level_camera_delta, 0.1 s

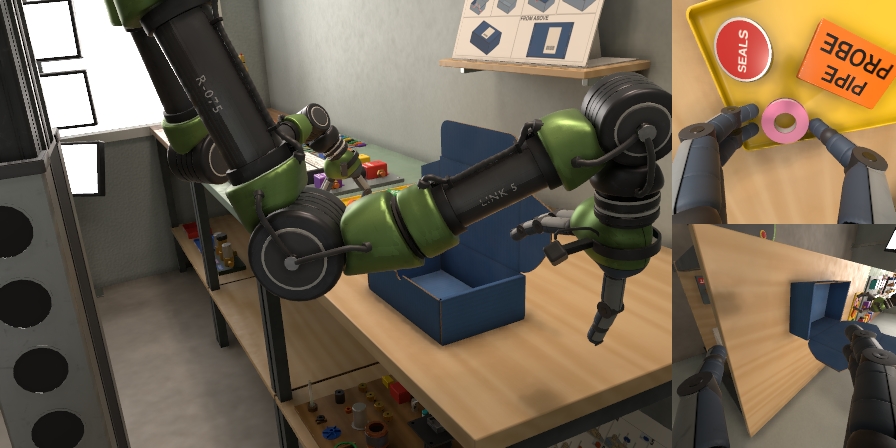R 241 333 690, -22 72 66, -39 -68 62, 126, tips 0 -75 146, 12 74 147, -12 74 147. L -18 479 1475, -2 100 8, 100 2 9, 55, tips 0 37 146, 12 -36 147, -12 -35 147. Base. Camera 1301, -3 33 94, 100 9 0

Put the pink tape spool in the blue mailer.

R500500500t500500499i500501500m500500500 L500501500500500500491t500495500i500505500m500505500 B500500500
